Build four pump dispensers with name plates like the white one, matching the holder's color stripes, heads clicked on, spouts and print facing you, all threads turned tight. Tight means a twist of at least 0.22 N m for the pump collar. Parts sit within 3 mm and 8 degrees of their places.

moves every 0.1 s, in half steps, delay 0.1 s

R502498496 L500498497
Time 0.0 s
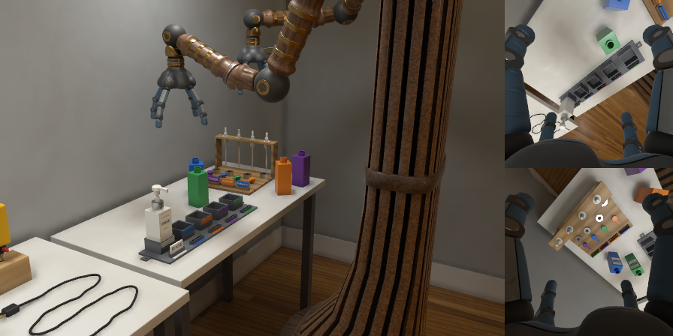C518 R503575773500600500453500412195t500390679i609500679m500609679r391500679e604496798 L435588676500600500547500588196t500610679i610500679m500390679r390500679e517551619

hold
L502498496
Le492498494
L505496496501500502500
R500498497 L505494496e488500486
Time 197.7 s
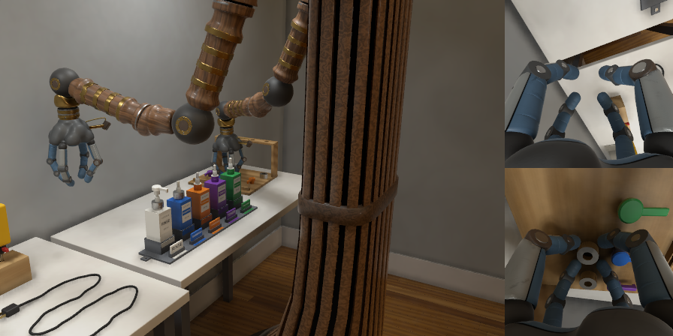C518 R476668767504600508405506470041t500471678i532500678m500531679r469500679e525565676 L369617595500600500599500489050t500535678i534500679m500465679r465500679e463567556

Rt500504500i496500500m500496500r505500500
Rt500504500i496500500m500496500r505500500
Rt500505500i496500500m500496500r505500500
Rt500504500i496500500m500495500r505500500
Rt500499500i496500500m500499500r500500499
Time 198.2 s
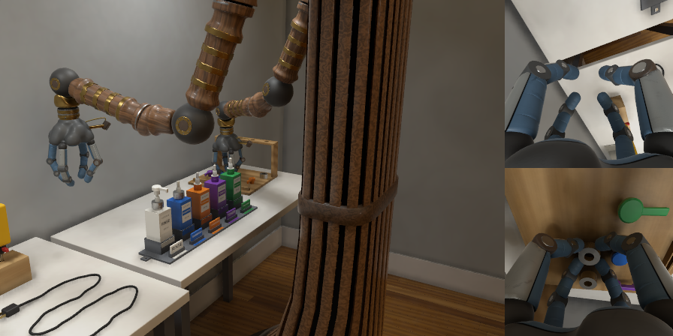C518 R476668767504600508405506470032t500476679i526500679m500528679r474500679e525565676 L369617595500600500599500489050t500535678i534500679m500465679r465500679e463567556

Rt500502499i499500500m500498499r502500499
Rt500506497i495500497m500493496r508500496
Rt500510495i490500494m500487494r514500494
Rt500511495i486500493m500484493r516500493
R501496499
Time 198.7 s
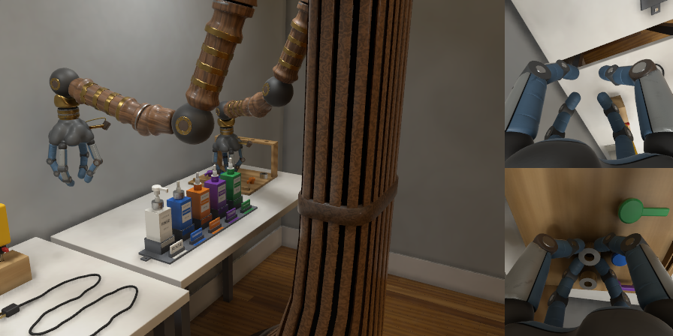C518 R476668767504600508405506470029t500477678i525500678m500526679r476500679e525565676 L369617595500600500599500489050t500535678i534500679m500465679r465500679e463567556

R502482496i487500494
R499466493
R495458486
R488456476
R480456456499496501500
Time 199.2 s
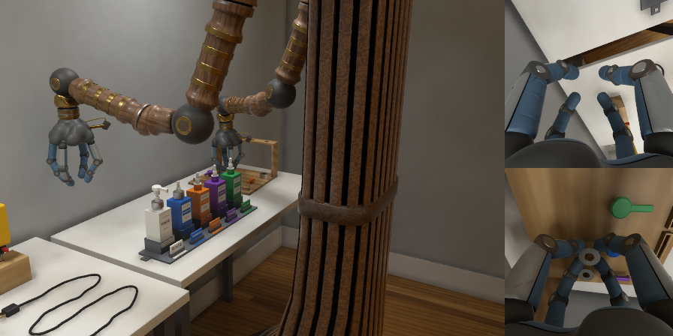C518 R475659764504600508405506470029t500478679i525500678m500526679r476500679e528567672 L369617595500600500599500489050t500535678i534500679m500465679r465500679e463567556

R474454434499488501500
R474452412500474500500
R476450393499462499500
R479452385497452500500
R483456384497444500500
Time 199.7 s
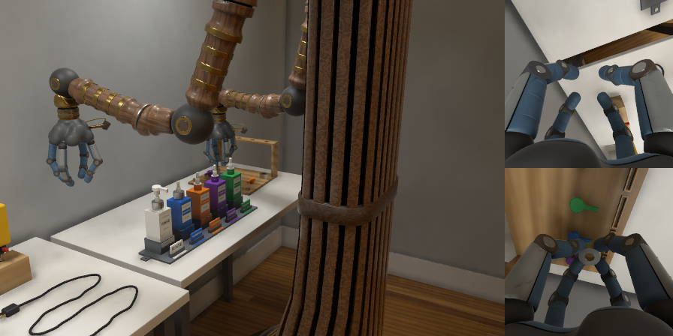C518 R467646739502600509417507445029t500478679i525500678m501526679r476500679e544572663 L369617595500600500599500489050t500535678i534500679m500465679r465500679e463567556

R485458382497434500500
R485458382497428500500
R485458382496420498500
R482458382496412498500m498485492r515499493
R483458384496408498500
